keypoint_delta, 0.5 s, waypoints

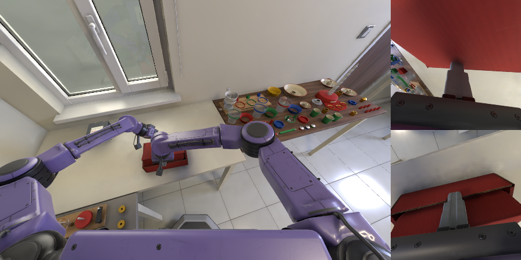R -163 633 284, -15 99 6, -97 -14 -20, 0. L -194 628 428, 57 81 13, -79 49 38, 0. Base. Head 0 52. Camera 727, 0 78 62, 100 0 0

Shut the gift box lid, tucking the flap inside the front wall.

R500501500499501501499501501 L501509498499501496499501496 B500500500 E500500
